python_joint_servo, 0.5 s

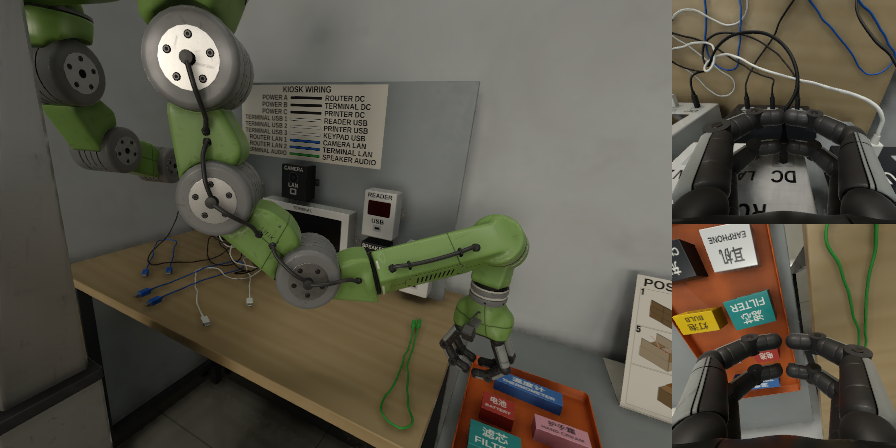R joints 57 6 30 71 133 133 -5, 336 -574 924, 5 0 -100, 17 99 0, 3, tips 19 -9 131, 18 10 130, -18 9 131, -18 -9 130. L joints 19 32 29 52 122 146 13, 602 375 1046, 3 0 -100, -1 100 0, 0, tips 19 6 130, 18 -6 131, -18 -10 130, -18 11 130. Torso joints 816. Base. Camera -247 -581 1336, 85 45 -28, 49 -87 6
right.servo_j([0.990, 0.108, 0.520, 1.239, 2.323, 2.323, -0.093])
right.gripper.move(0.003)
right.move_thumb(0.019, -0.009, 0.131)
right.move_index(0.018, 0.010, 0.130)
right.move_middle(-0.018, 0.009, 0.131)
right.move_ring(-0.018, -0.009, 0.130)
left.servo_j([0.330, 0.559, 0.505, 0.912, 2.123, 2.551, 0.226])
left.gripper.move(0.000)
left.move_thumb(0.019, 0.006, 0.130)
left.move_index(0.018, -0.006, 0.131)
left.move_middle(-0.018, -0.010, 0.130)
left.move_ring(-0.018, 0.011, 0.130)
torso.move(0.816)
base.move(0.000, 0.000, 0.000)

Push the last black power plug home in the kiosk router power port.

right.move_thumb(0.019, -0.010, 0.130)
right.move_middle(-0.018, 0.009, 0.130)
right.move_ring(-0.018, -0.010, 0.130)
left.servo_j([0.330, 0.544, 0.521, 0.918, 2.112, 2.563, 0.213])
left.gripper.move(0.018)
left.move_thumb(0.018, 0.018, 0.131)
left.move_index(0.018, -0.019, 0.131)
left.move_middle(-0.018, -0.018, 0.131)
left.move_ring(-0.018, 0.018, 0.131)
base.move(0.001, 0.000, -0.001)
